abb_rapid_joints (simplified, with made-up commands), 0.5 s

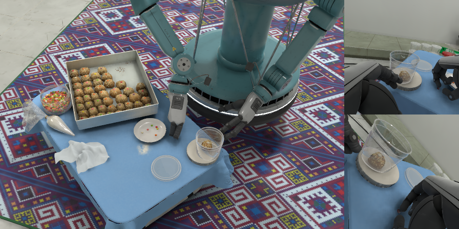R joints 29 20 -73 64 -46 -41 103, 384 -136 3, 3 -3 -100, 100 10 3, 3, tips 18 34 106, 18 61 109, 7 43 74. L joints 12 0 -36 41 5 30 51, 325 -9 38, 12 -76 -64, -99 -16 0, 95, tips 15 8 124, 21 -102 125, 4 -102 126. Torso joints 24. Camera 1102 39 851, -67 -18 -72, -28 96 2
T_ROB_R: MoveAbsJ [28.8,20.0,-73.1,63.6,-46.0,-41.4,103.3], v10, fine, tool0;
T_ROB_R: g_MoveTo 2.8;
T_ROB_R: Set_thumb [17.6,34.2,106.0];
T_ROB_R: Set_index [17.8,60.7,109.1];
T_ROB_R: Set_middle [6.7,43.3,73.9];
T_ROB_L: MoveAbsJ [12.0,0.4,-35.7,41.5,5.2,30.2,51.3], v10, fine, tool0;
T_ROB_L: g_MoveTo 95.3;
T_ROB_L: Set_thumb [14.6,8.3,124.1];
T_ROB_L: Set_index [21.5,-102.1,125.4];
T_ROB_L: Set_middle [4.0,-101.8,125.5];
Set_torso [24.4];

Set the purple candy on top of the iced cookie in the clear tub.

T_ROB_R: MoveAbsJ [29.1,21.3,-72.7,66.0,-44.0,-41.7,101.2], v20, fine, tool0;
T_ROB_R: g_MoveTo 2.7;
T_ROB_R: Set_thumb [17.6,34.1,105.9];
T_ROB_R: Set_index [17.8,59.7,108.1];
T_ROB_R: Set_middle [6.7,43.4,73.8];
T_ROB_L: g_MoveTo 95.2;
T_ROB_L: Set_thumb [14.6,8.4,124.6];
T_ROB_L: Set_index [21.5,-102.2,125.7];
T_ROB_L: Set_middle [4.0,-101.2,125.4];
